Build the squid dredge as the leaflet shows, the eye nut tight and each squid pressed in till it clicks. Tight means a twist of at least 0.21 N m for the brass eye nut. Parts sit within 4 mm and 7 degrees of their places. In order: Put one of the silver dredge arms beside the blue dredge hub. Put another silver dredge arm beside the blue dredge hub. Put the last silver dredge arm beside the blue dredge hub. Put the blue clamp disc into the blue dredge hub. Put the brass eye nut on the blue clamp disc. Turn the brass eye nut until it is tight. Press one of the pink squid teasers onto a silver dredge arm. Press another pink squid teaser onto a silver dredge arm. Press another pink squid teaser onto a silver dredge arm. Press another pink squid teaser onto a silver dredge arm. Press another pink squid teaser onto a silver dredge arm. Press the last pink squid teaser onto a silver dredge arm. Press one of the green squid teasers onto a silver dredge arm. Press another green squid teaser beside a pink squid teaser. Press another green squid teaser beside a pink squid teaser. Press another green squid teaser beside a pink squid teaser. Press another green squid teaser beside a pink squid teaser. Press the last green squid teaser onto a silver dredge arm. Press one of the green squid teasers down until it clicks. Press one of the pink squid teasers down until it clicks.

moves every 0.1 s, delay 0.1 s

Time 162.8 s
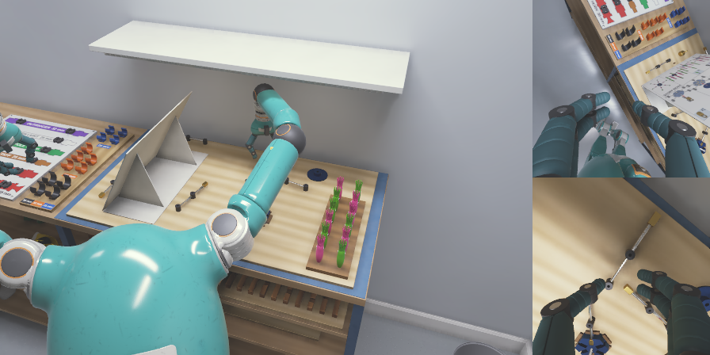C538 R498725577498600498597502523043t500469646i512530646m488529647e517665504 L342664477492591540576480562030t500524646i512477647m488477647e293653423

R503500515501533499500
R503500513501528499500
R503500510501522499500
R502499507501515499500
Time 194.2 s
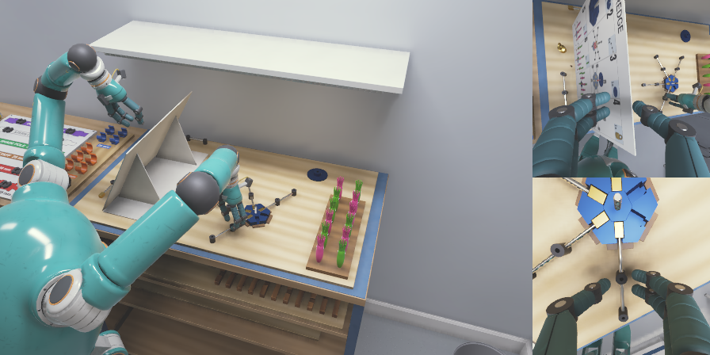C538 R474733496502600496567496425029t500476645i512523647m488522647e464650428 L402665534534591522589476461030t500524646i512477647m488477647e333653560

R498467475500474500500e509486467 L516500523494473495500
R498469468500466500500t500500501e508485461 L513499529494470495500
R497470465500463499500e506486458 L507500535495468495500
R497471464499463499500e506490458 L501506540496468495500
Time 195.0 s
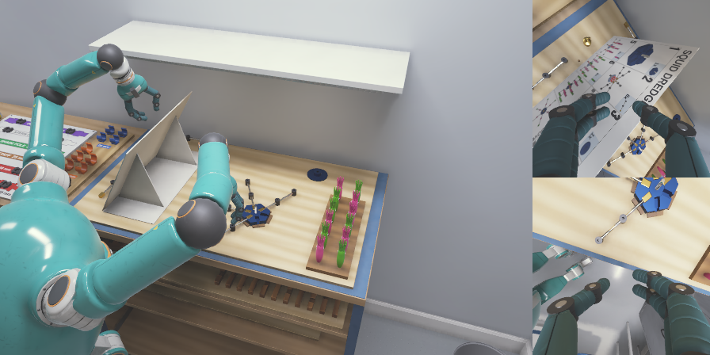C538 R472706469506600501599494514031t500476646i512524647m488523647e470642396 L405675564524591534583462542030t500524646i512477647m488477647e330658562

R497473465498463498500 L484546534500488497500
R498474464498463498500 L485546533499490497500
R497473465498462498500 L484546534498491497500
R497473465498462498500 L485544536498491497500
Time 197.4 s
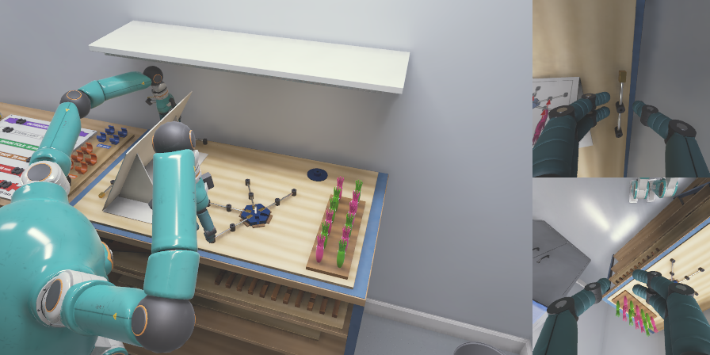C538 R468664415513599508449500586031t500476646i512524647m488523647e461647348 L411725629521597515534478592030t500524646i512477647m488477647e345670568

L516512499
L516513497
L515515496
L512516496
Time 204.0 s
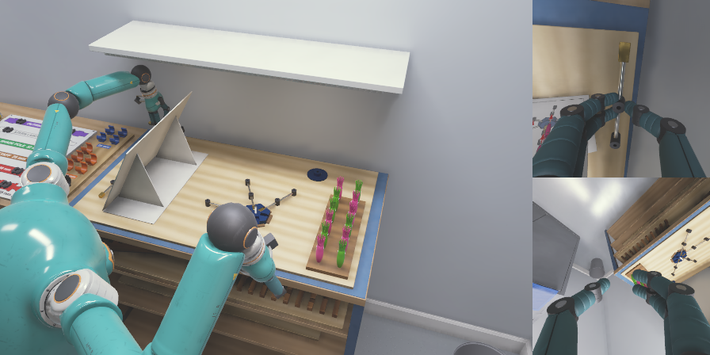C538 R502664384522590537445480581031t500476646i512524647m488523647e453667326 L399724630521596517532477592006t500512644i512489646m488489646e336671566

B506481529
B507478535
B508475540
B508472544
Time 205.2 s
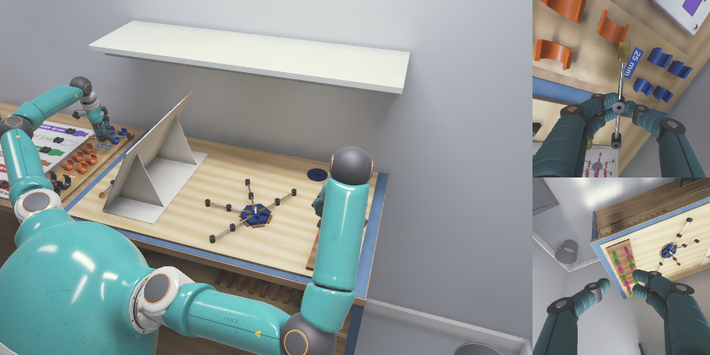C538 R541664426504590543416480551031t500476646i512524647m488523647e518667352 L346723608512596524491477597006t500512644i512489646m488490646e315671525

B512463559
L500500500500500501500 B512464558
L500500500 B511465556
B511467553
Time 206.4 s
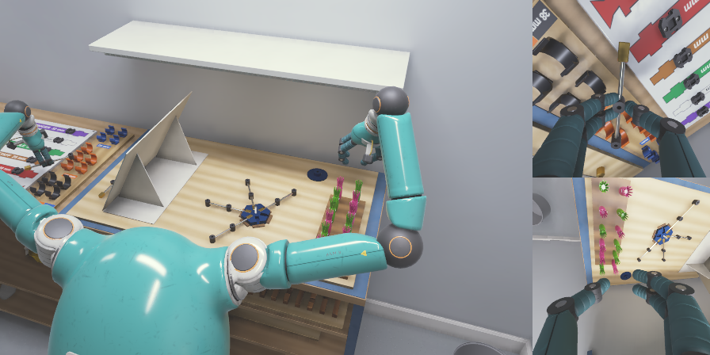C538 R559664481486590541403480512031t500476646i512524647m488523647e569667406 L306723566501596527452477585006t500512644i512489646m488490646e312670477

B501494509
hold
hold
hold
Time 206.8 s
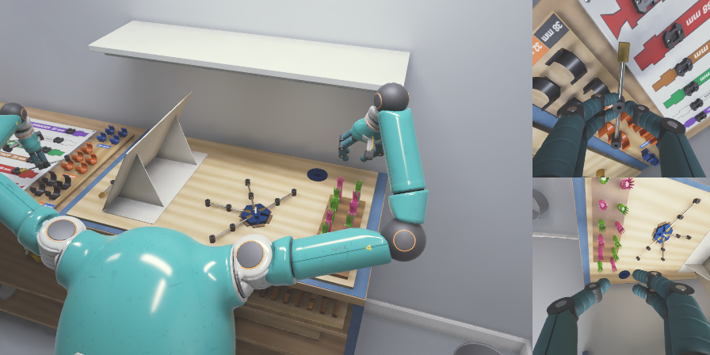C538 R559664484485590541403480510031t500476646i512524647m488523647e572667411 L304724563500596527450477584006t500512644i512489646m488490646e313670473

hold
hold
hold
hold
L508493498
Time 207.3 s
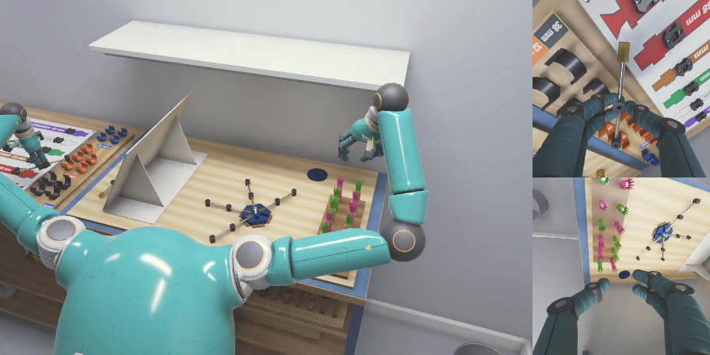C538 R559664484485590541403480510031t500476646i512524647m488523647e572667411 L304724563500596527450477584006t500512644i512489646m488490646e313670474

L517486496500501500500
L526478494499502500500
L533472493499502500500
L540466491499502500500
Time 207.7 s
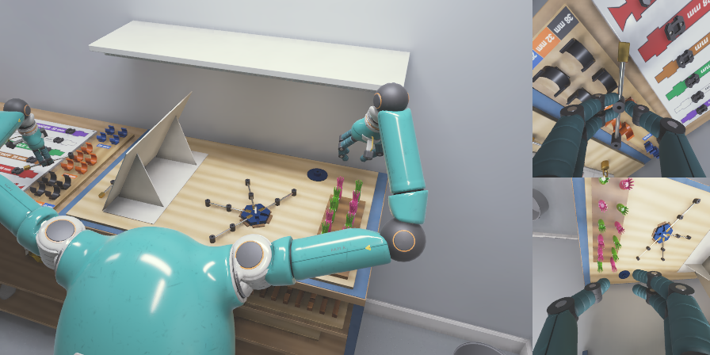C538 R559664484485590541403480510031t500476646i512524647m488523647e572667411 L311718562500597526452477584006t500512644i512489646m488490646e313669472

L544462489498502499500
L547461488498503499500
L549461489498503500500
L549461489498503500500e513484509
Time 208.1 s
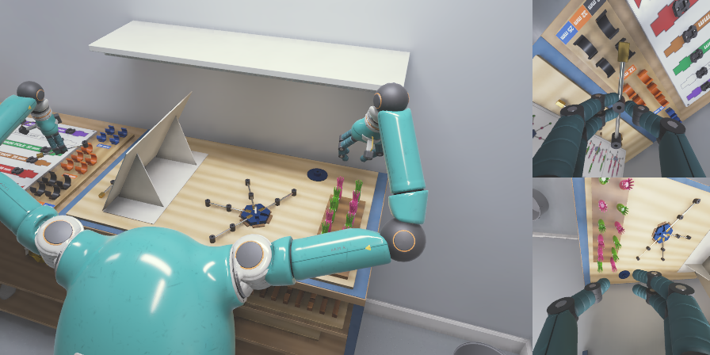C538 R559664484485590541403480510031t500476646i512524647m488523647e572667411 L330702557501597524454479587006t500512644i512489646m488490646e314665472

L549462488498503500500
L550463488498503500500
L551464488498503499500
L551465488498504499500
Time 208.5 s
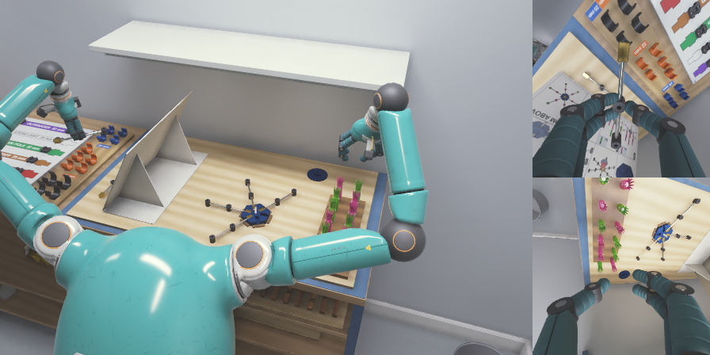C538 R559664484485590541403480510031t500476646i512524647m488523647e572667411 L351685552502598522459481589006t500512644i512489646m488490646e321658477

L552467488498504500500e527479514
L554469488498504500500e530478513
L555471487498504500500e533479513
L557475486498505500500
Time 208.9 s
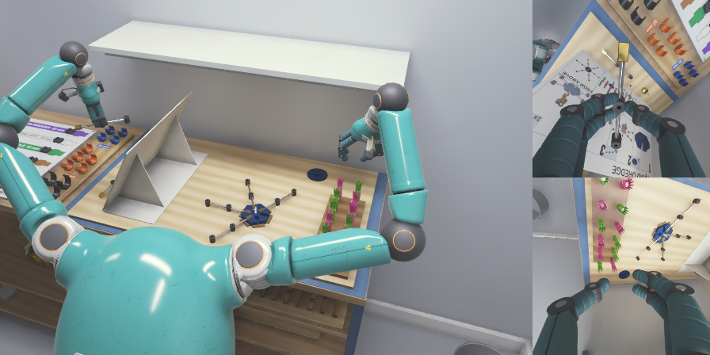C538 R559664484485590541403480510031t500476646i512524647m488523647e572667411 L374671546503598519464483592006t500512644i512489646m488490646e332649483

L558479486498505500500
L559485486498505500500
L560490486498506501500
L561496486498506501500
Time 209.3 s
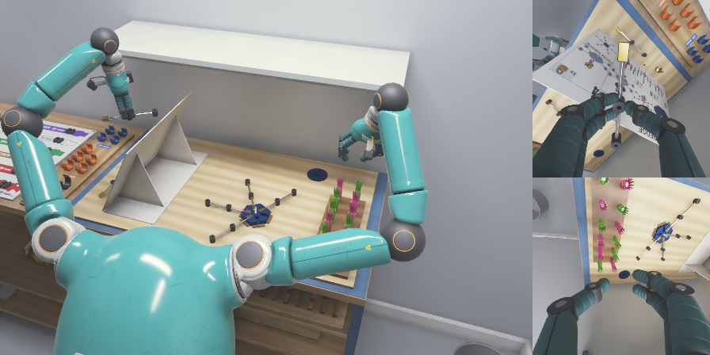C538 R559664484485590541403480510031t500476646i512524647m488523647e572667411 L400661540504599516471486595006t500512644i512489646m488490646e348642489

L562502485498506500500e541490507
L561507485498507500500
L560510485498507501500
L559513486498507501500
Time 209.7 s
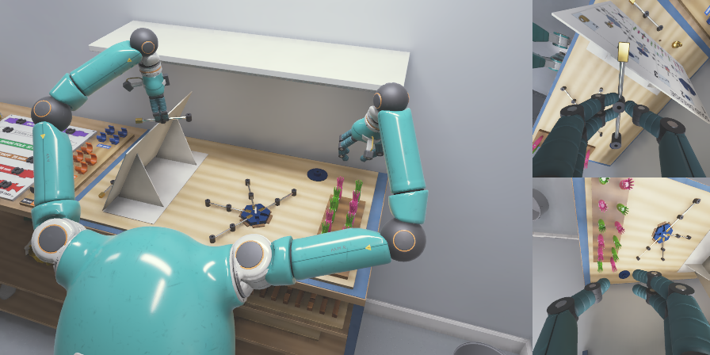C538 R559664484485590541403480510031t500476646i512524647m488523647e572667411 L427662533503599512480489597006t500512644i512489646m488490646e367638492

L559515486498507500500
L558518486498507500500
L557521485498508500500
L556525485498508500500
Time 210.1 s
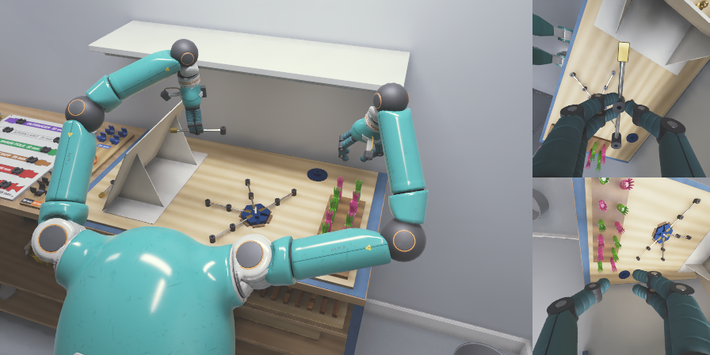C538 R559664484485590541403480510031t500476646i512524647m488523647e572667411 L453668527503600509491492599006t500512644i512489646m488490646e388639494

L554528485498507499500
L551532484498507499500
L549535484498508499500
L547538484499508499500
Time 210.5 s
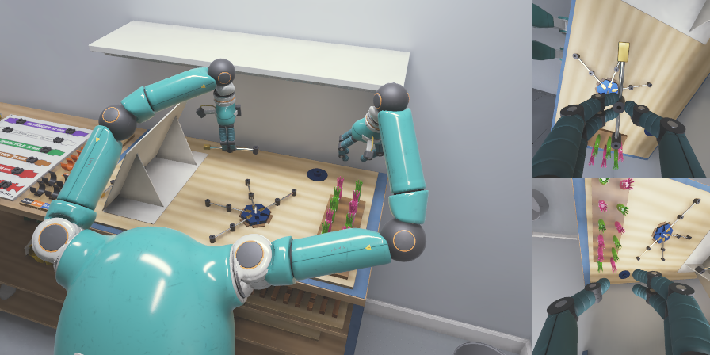C538 R559664484485590541403480510031t500476646i512524647m488523647e572667411 L476681520504600505502495600006t500512644i512489646m488490646e407646494

L544540484499508499500
L541543484498507498500
L539545484499507498500
L537547484499507498500
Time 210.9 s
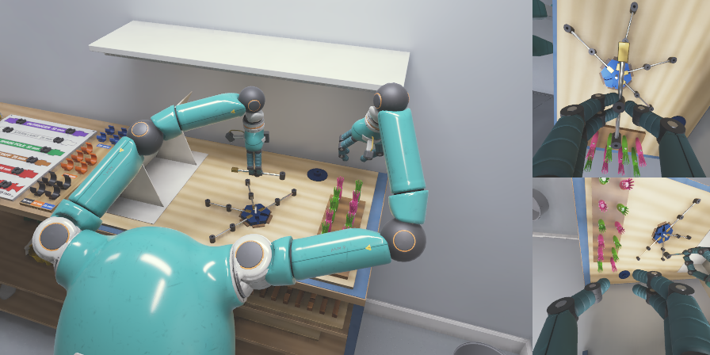C538 R559664484485590541403480510031t500476646i512524647m488523647e572667411 L496698513505600501514498599006t500512644i512489646m488490646e423656491

L535548484499507497500
L530545486499506497500
L523540489499505498500
L515532493500503499500
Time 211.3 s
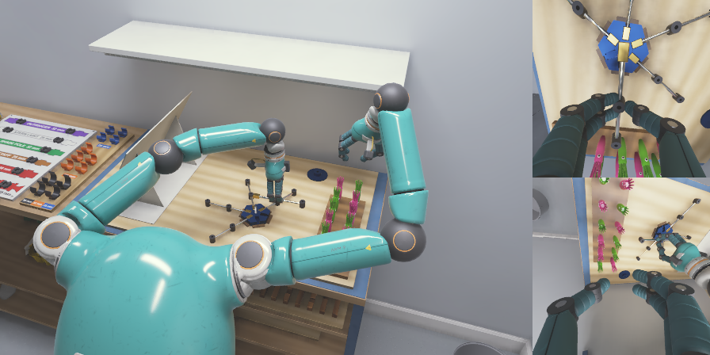C538 R559664484485590541403480510031t500476646i512524647m488523647e572667411 L511719506508600499524499597006t500512645i512489646m488490646e435668487

L508525497500502499500
L503513499
hold
hold
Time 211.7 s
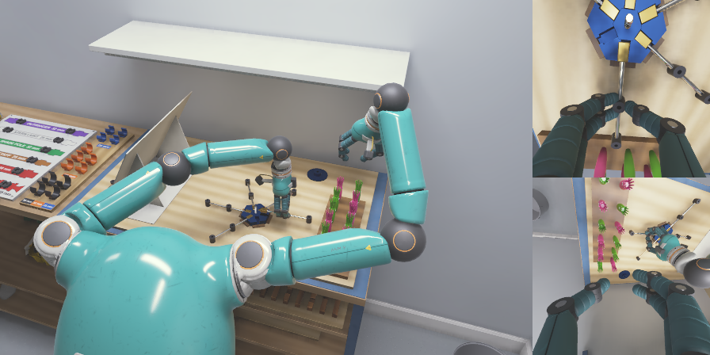C538 R559664484485590541403480510031t500476646i512524647m488523647e572667411 L516730504509600498527499596006t500512645i512489646m488490646e438675485

L499499500
hold
L499503501501501500500
L498509501501502501500
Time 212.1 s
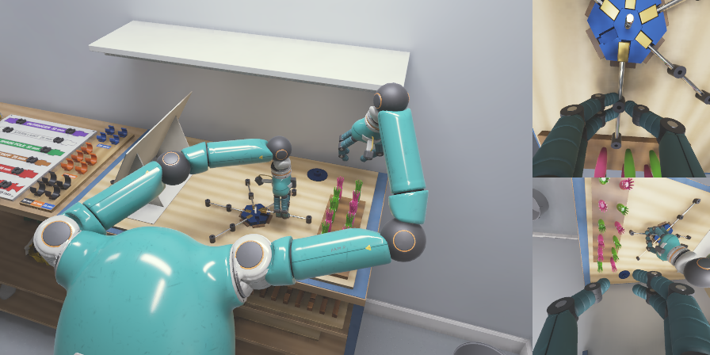C538 R559664484485590541403480510031t500476646i512524647m488523647e572667411 L516730504510600498527499596006t500512645i512489646m488490646e438675485

L497511501501502501500
L498508501
L499506501
L500506500
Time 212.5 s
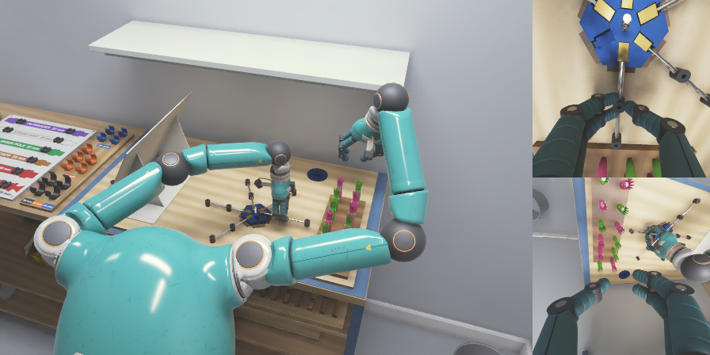C538 R559664484485590541403480510031t500476646i512524647m488523647e572667411 L515734505509600499529498596006t500512645i512489646m488490646e437676487

L500506499
L500506500
L500505500
hold
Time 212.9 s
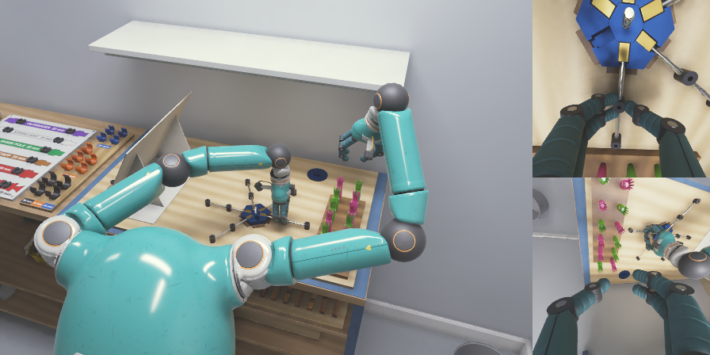C538 R559664484485590541403480510031t500476646i512524647m488523647e572667411 L515737505508600499529498596005t500512645i512489646m488490646e437677487

hold
Lt500491496i500509496m500509496
L500500500t500499500i500501500m500501500
Lt500501500i500498500m500499500
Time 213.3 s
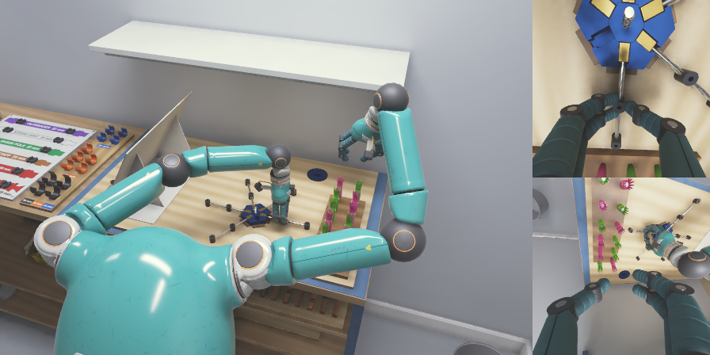C538 R559664484485590541403480510031t500476646i512524647m488523647e572667411 L515737504509600499529498596006t500513645i512489646m488490646e437678487

Lt500502500i500497500m500497500
Lt500503500i500496500m500496500
Lt500504500i500496500m500496500
Lm500497500
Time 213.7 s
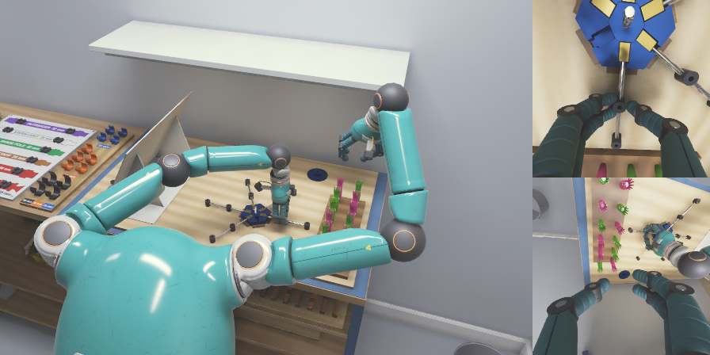C538 R559664484485590541403480510031t500476646i512524647m488523647e572667411 L515737504509600499529498596013t500516645i512486646m488486647e437678487

Lt500501500
L500497500t500503500i500496500m500495500
L500489500t500506500i500494500m500493500
L499478501i500494500
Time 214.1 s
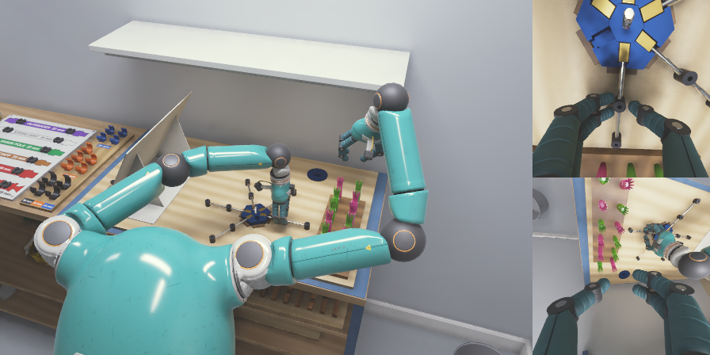C538 R559664484485590541403480510031t500476646i512524647m488523647e572667411 L515736504509600499529498596020t500519645i512482646m488482647e437677487

L494468505499498501500
L487461510499496501500t500502500m500498500
L477456517499492501500
L469455522499490501500
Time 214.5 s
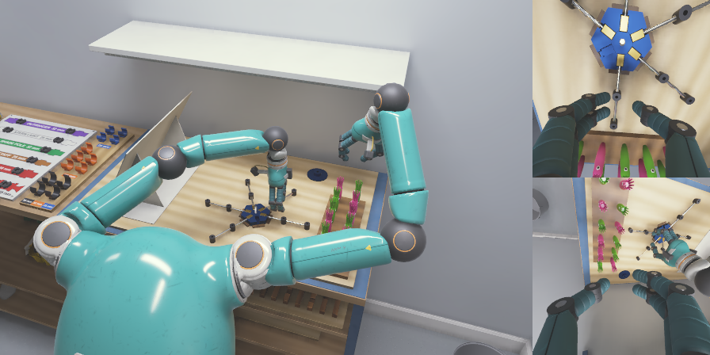C538 R559664484485590541403480510031t500476646i512524647m488523647e572667411 L511721507508600499525499597030t500524645i512477646m488477647e435671487

L465455525499489501500
L463456524499488502500
L461457524499488502500
L460459524499488502500
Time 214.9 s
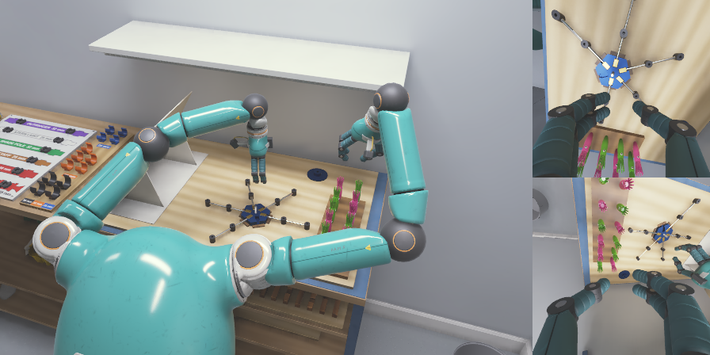C538 R559664484485590541403480510031t500476646i512524647m488523647e572667411 L495701518506600499508501600030t500524645i512477646m488477647e425660492

L457461524499487501500
L455463523499487501500e472479504
L453465521499487501500
L451467520500487501500
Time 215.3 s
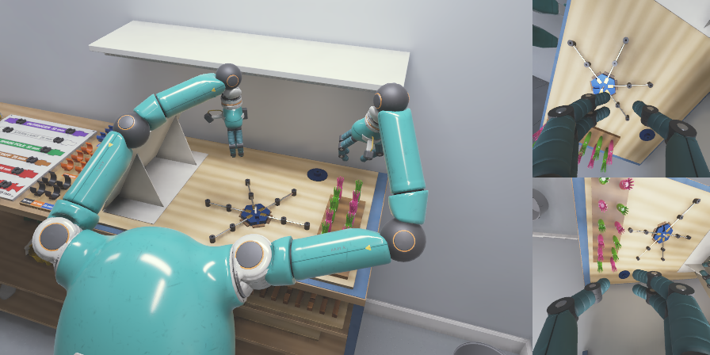C538 R559664484485590541403480510031t500476646i512524647m488523647e572667411 L476684528505600498489502599030t500524645i512477646m488477647e412651494

L448471519500487501500
L446474519500487501500
L444477518500487501500
L443479516500487501500
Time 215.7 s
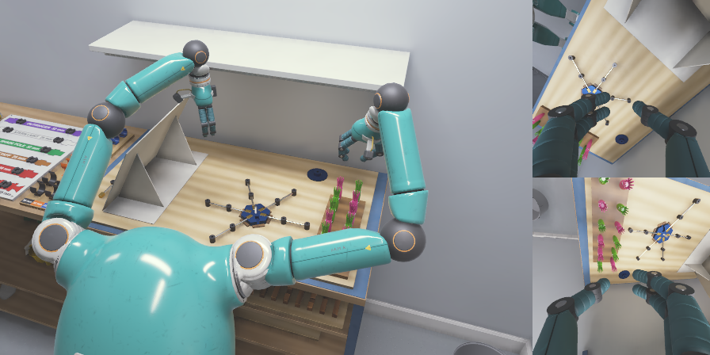C538 R559664484485590541403480510031t500476646i512524647m488523647e572667411 L453672536505600499469502595030t500524645i512477646m488477647e397644496

L442481516499487500500
L441484516499487500500
L440489515500486501500
L440495514500485501500
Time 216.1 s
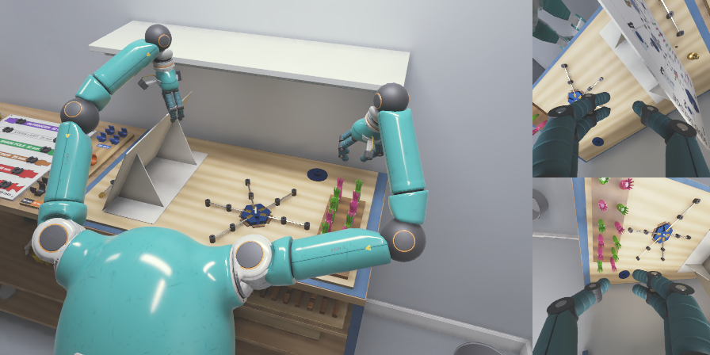C538 R559664484485590541403480510031t500476646i512524647m488523647e572667411 L427664543505600500451503587030t500524645i512477646m488477647e380641496

L440503514500484501500
L442513513499484501500
L446526511499484501500e457511496
L452537509499485501500e456514495
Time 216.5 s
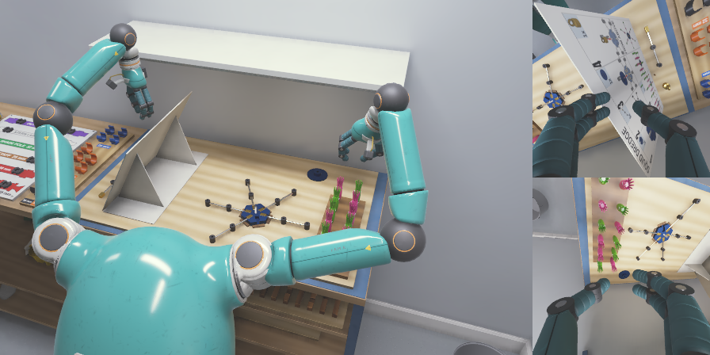C538 R559664484485590541403480510031t500476646i512524647m488523647e572667411 L401667549504600500431503573030t500524645i512477646m488477647e363643496

L458545507500486501500
L464550506500487501500
L468554504499487501500
L470554504499487501500
